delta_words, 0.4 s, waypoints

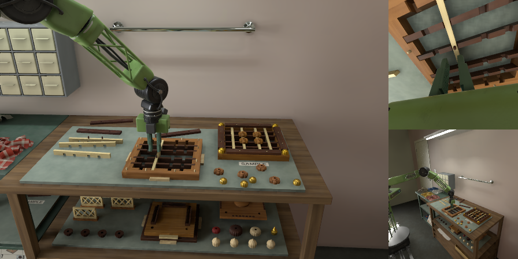R -148 581 1054, 0 100 1, 99 0 -13, 19. Base. Camera 625, 0 42 91, 100 1 0

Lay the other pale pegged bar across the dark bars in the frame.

R left 74 up 17 away 38 cw 25 B500500500
